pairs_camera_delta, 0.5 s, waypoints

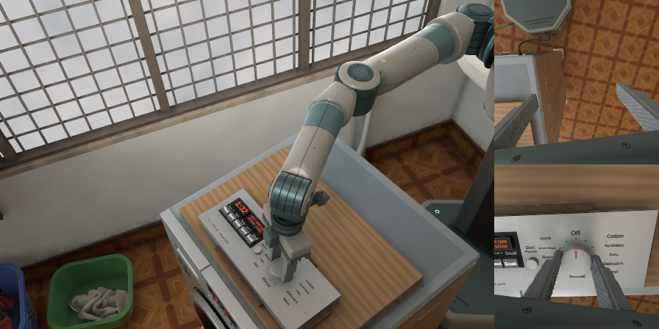R 77 232 1073, -2 68 73, 41 67 -61, 48. L 584 159 833, 8 64 76, 65 55 -53, 128. Camera 1049, -8 -64 -76

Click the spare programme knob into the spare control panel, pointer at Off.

R: position x=+2 y=+10 z=+12 grip=-10 | L: position x=+0 y=+0 z=+0 rotation rx=-0.1 ry=+0.0 rz=+0.0
